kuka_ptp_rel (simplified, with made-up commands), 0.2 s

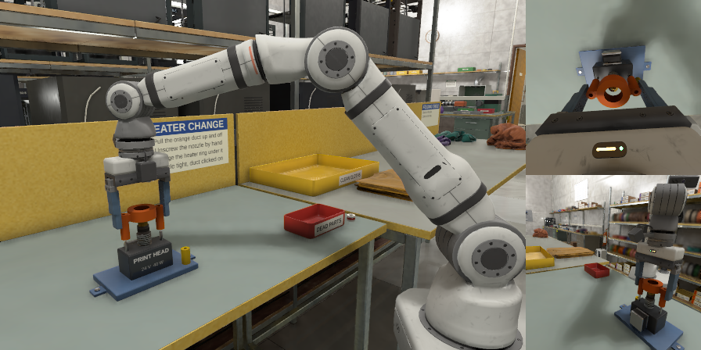R joints 1 34 71 0 75 36, 683 -8 127, 0 0 -100, -60 -80 0, 89. Torso joints 481. Base. Camera 352 624 358, 13 -97 -22, -99 -13 -1

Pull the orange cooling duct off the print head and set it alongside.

PTP_REL {A1 0.03, A2 -0.08, A3 -0.99, A4 0.00, A5 1.11, A6 -0.03}
GRIP(79.5)
